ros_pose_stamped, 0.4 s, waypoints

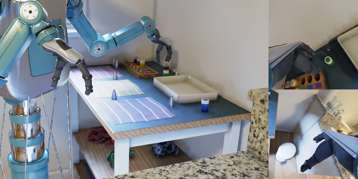R 401 -250 215, 0 0 -100, 100 0 0, 96, tips 15 -12 123, 21 106 124, 4 106 125. L 365 676 102, 0 0 -100, -50 -87 0, 49, tips 15 -15 125, 21 -78 125, 4 -79 126. Base. Camera 928 -1029 508, -37 88 -31, 92 40 2
right_pose: {position: {x: 0.4011, y: -0.2496, z: 0.2145}, orientation: {x: 0.707, y: 0.707, z: 0.000, w: 0.000}}
right_gripper: {position: 0.0960}
right_thumb: {thumb_x: 0.0150, thumb_y: -0.0120, thumb_z: 0.1231}
right_index: {index_x: 0.0212, index_y: 0.1056, index_z: 0.1243}
right_middle: {middle_x: 0.0040, middle_y: 0.1063, middle_z: 0.1253}
left_pose: {position: {x: 0.3654, y: 0.6765, z: 0.1017}, orientation: {x: -0.966, y: 0.257, z: 0.001, w: 0.000}}
left_gripper: {position: 0.0490}
left_thumb: {thumb_x: 0.0152, thumb_y: -0.0147, thumb_z: 0.1248}
left_index: {index_x: 0.0213, index_y: -0.0784, index_z: 0.1252}
left_middle: {middle_x: 0.0041, middle_y: -0.0789, middle_z: 0.1256}
base: {forward: 0.0000, left: 0.0000, turn_left: 0.000}

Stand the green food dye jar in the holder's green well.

left_pose: {position: {x: 0.3935, y: 0.6569, z: 0.0676}, orientation: {x: -0.969, y: 0.249, z: 0.001, w: 0.000}}
left_gripper: {position: 0.0469}
left_thumb: {thumb_x: 0.0152, thumb_y: -0.0157, thumb_z: 0.1248}
left_index: {index_x: 0.0213, index_y: -0.0774, index_z: 0.1252}
left_middle: {middle_x: 0.0041, middle_y: -0.0779, middle_z: 0.1256}
